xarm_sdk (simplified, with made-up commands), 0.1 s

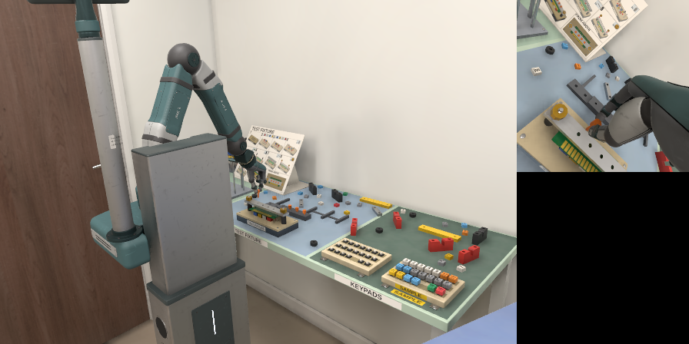R 121 -440 994, 0 0 -100, 10 -99 0, 1, tips 15 36 124, 16 59 125, 7 44 64. Base. Camera -987 507 1518, 72 -62 -30, -66 -74 -6
arm.set_servo_cartesian([121.3, -440.0, 994.3, 179.9, 0.0, 6.0])
arm.set_gripper_position(10)
arm.move_thumb(15.3, 35.7, 124.3)
arm.move_index(15.9, 59.3, 125.1)
arm.move_middle(6.8, 44.3, 63.8)
base.move(0.0, 0.0, 0.0)

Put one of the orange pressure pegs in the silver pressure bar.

arm.set_servo_cartesian([121.9, -437.8, 990.3, 180.3, -0.1, 6.1])
arm.set_gripper_position(0)
arm.move_thumb(16.3, 48.0, 120.4)
arm.move_index(17.6, 47.8, 121.2)
arm.move_middle(6.7, 45.3, 62.2)
